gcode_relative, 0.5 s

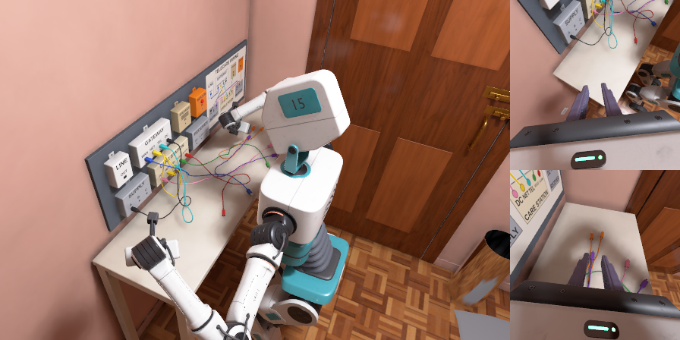R 473 -455 95, 1 -76 -65, -100 -2 1, 31. L 330 419 234, 38 -45 -81, -77 -64 0, 31. Base. Camera -147 877 1117, 29 -70 -66, -90 -43 6

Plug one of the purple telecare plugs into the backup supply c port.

T1 G91 G1 X2.4 Y-15.9 Z-3.3 A-0.2 B0.0 C-2.8 S30.8
